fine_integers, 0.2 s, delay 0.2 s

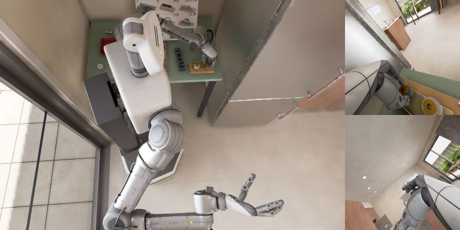R 312 -530 470, 96 24 13, 18 -91 37, 104, tips 9 -10 133, 25 112 135, 7 113 135, -11 113 131. L 557 257 56, 0 2 -100, -57 82 1, 18, tips 15 -27 134, 16 -75 135, 7 -47 80, -11 -44 71. Base. Camera -22 -415 1263, 16 32 -93, 92 -39 2
31229,-53049,46983,19035,6166,22860,10370,876,-995,13308,2490,11223,13492,653,11268,13535,-1139,11307,13135,55694,25663,5569,-9441,29858,277,1790,1468,-2680,13387,1621,-7457,13529,719,-4722,8022,-1082,-4366,7129,0,0,0

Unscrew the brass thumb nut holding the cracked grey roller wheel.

31294,-53125,46941,19031,6164,22868,10370,877,-993,13308,2491,11222,13493,654,11266,13535,-1140,11305,13136,55867,25799,5924,2520,31328,64,1776,1460,-2746,13390,1611,-7418,13526,713,-4736,8047,-1080,-4365,7138,-9,9,3
